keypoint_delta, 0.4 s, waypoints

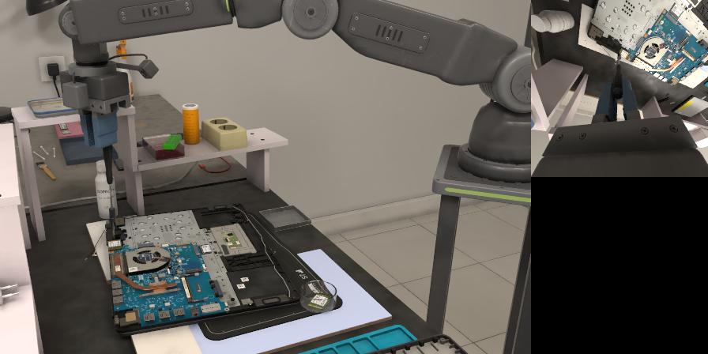R -262 269 862, 0 100 0, 84 0 -54, 13. Camera 477, 0 36 93, 100 0 0

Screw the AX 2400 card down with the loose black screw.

R497508502521500507479500490
